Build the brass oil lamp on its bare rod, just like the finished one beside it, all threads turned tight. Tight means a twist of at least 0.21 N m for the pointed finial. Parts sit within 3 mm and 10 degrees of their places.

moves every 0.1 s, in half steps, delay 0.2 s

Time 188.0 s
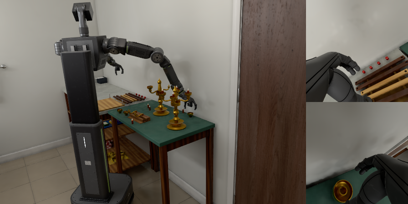C517 R564656702504600508589500454070t512498605i520580605m505580605r492534555l482533550e505549691 L413603839505600501427505432055t512494604i520427605m505427605r492467555l482467550e332532789

R498550501t500504500i500496500m500495500
R498542501t500504500i500496500m500495500
R498530501t500504500i500496500m500495500
R498516501t500504500i500496500m500495500
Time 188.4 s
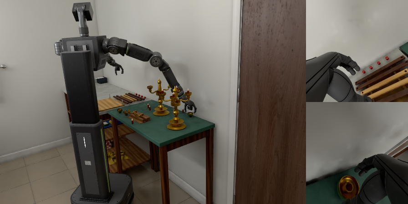C517 R564663702504600508589500454059t512503605i520575605m505575605r492534555l482533550e502556695 L413603839505600501427505432055t512494604i520427605m505427605r492467555l482467550e332532789

R496506499t500504500i500496500m500495500
Rt500504500i500495500m500495500
Rt500504500i500495500m500495500
Rt500504500i500495500m500494500
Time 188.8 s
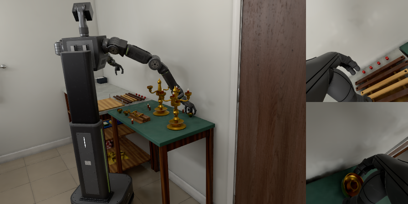C517 R564667703504600508589500454049t512508605i520570605m505568606r492534555l482533550e500562697 L413603839505600501427505432055t512494604i520427605m505427605r492467555l482467550e332532789

Rt500499500i500495500m500500499
Ri500495500
Rt500506500i500499500m500497499
Rt501513499i500497499m500493499r500500498l500500498
Rt501518498i499495499m500491499l501500498
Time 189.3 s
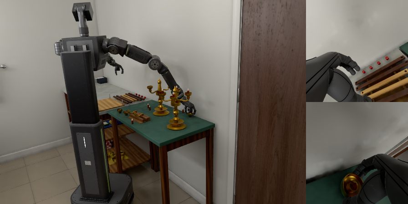C517 R564667703504600508589500454046t512507605i520565606m505566605r492534555l482533550e500562697 L413603839505600501427505432055t512494604i520427605m505427605r492467555l482467550e332532789

Ri499494499r500500497
Rt501517498i499492499m500491498l501501498
Rt501516498r500500498
Rr500500498l500500498
hold
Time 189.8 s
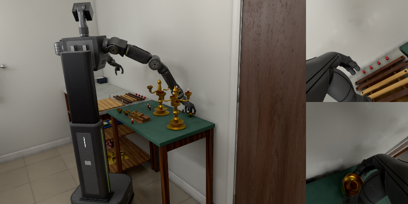C517 R564667703504600508589500454043t513510605i520565605m505565605r492534552l483533547e500562697 L413603839505600501427505432055t512494604i520427605m505427605r492467555l482467550e332532789

Rr500500498l500500498
hold
Rt500516498r500500498l500501498
hold
R496494499
R499488498r500501499l500501499
R499470498
R497450497
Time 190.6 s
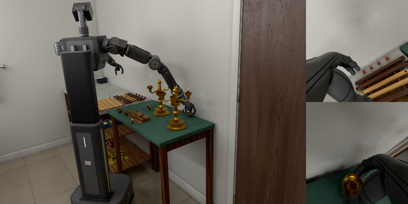C517 R564667703504600508589500454043t513510605i520565605m505565605r492534549l482534544e500562697 L413603839505600501427505432055t512494604i520427605m505427605r492467555l482467550e332532789

R492434500502498501500
R484424500502494501500r500501499
R471410500502486499500
R456398502503478497500
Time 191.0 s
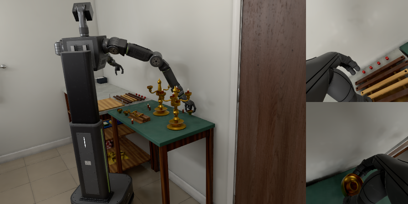C517 R564661703504600507589500454043t513510605i520565605m505565605r492535548l482535543e503554694 L413603839505600501427505432055t512494604i520427605m505427605r492467555l482467550e332532789

R446388508505474495500
R440382515505472495500
R440380521507470496500
R440380529505470497500e475426402
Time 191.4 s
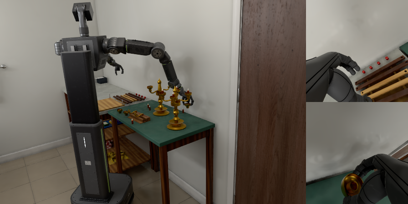C517 R559645703505599509593499463043t513510605i520565605m505565605r492535547l482535543e507537680 L413603839505600501427505432055t512494604i520427605m505427605r492467555l482467550e332532789

R441384536505470497500
R440388546504472499500
R440394554504474501500
R442400567502474501500
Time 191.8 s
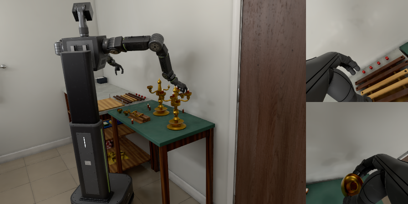C517 R549626708506599513598497479043t513510605i520564605m505565605r492535547l482535543e504524664 L413603839505600501427505432055t512494604i520427605m505427605r492467555l482467550e332532789

R443412580499474502500
R446424593497474503500
R447442604495474505500
R449458611492472506500
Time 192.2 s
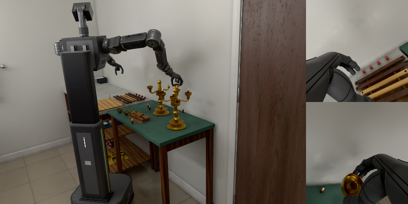C517 R540609718504599515600497493043t513510605i520564605m505565605r492535547l482535543e500518657 L413603839505600501427505432055t512494604i520427605m505427605r492467555l482467550e332532789

R452480607490470506500
R457500596488468505500
R467520568491474504500
R478532542493480502500
